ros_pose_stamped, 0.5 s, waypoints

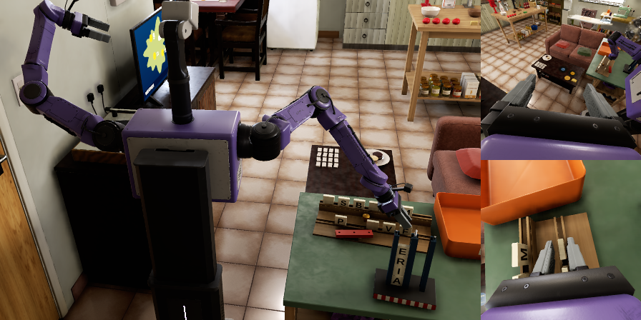R 175 -742 66, -11 -62 -78, -99 17 0, 27. L 479 378 652, 37 -82 -43, -93 -34 -13, 94. Base. Camera -1214 -348 1148, 85 12 -52, 12 -99 -3
right_pose: {position: {x: 0.1745, y: -0.7419, z: 0.0662}, orientation: {x: 0.607, y: -0.722, z: 0.215, w: 0.254}}
right_gripper: {position: 0.0272}
left_pose: {position: {x: 0.4793, y: 0.3781, z: 0.6519}, orientation: {x: 0.675, y: -0.511, z: 0.466, w: 0.258}}
left_gripper: {position: 0.0940}
base: {forward: 0.0000, left: 0.0000, turn_left: 0.000}

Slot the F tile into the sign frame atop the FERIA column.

right_pose: {position: {x: 0.1765, y: -0.7417, z: 0.0502}, orientation: {x: 0.608, y: -0.723, z: 0.212, w: 0.253}}
left_pose: {position: {x: 0.4800, y: 0.3778, z: 0.6511}, orientation: {x: 0.675, y: -0.511, z: 0.466, w: 0.258}}
base: {forward: 0.0000, left: 0.0000, turn_left: -0.001}
